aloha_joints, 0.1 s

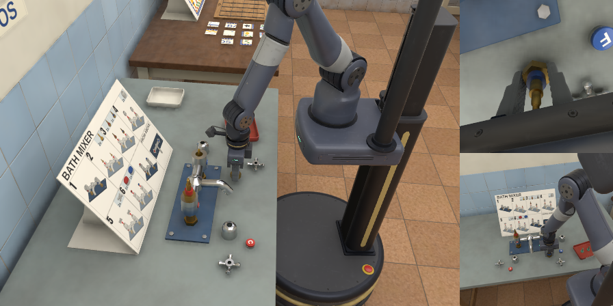R joints -31 47 105 0 28 37, 385 197 842, 0 0 -100, -10 -99 0, 29. Torso joints 549. Base. Camera 430 1111 1732, -2 -75 -66, -100 1 2
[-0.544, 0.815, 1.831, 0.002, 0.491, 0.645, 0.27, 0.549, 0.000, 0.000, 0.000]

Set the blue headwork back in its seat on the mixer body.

[-0.546, 0.781, 1.835, 0.001, 0.521, 0.647, 0.00, 0.549, 0.000, 0.000, 0.000]
